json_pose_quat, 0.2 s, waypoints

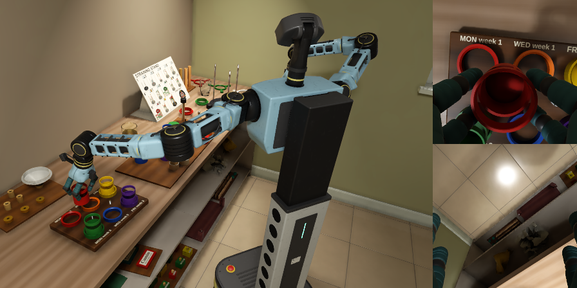R 394 -263 284, 0 0 -100, 0 100 0, 112, tips 19 -66 131, 19 66 131, -19 66 131, -19 -66 131. L 175 772 143, 21 18 -96, 67 -74 1, 37, tips 19 26 130, 19 -27 131, -19 -27 131, -19 26 130. Base. Camera -860 782 927, 76 -40 -51, -43 -90 6
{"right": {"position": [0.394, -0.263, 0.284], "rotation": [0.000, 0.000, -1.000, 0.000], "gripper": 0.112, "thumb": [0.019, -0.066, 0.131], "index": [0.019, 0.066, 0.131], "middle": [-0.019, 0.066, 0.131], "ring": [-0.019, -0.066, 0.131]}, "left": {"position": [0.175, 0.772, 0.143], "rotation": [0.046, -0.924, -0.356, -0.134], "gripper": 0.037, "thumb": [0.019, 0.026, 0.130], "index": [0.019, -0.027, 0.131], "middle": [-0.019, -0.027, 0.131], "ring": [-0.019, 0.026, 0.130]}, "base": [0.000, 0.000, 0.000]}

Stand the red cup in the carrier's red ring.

{"left": {"position": [0.162, 0.814, 0.108], "rotation": [0.063, -0.890, -0.432, -0.128], "gripper": 0.022, "thumb": [0.018, 0.014, 0.127], "index": [0.019, -0.008, 0.125], "middle": [-0.019, -0.008, 0.125], "ring": [-0.019, 0.009, 0.125]}}
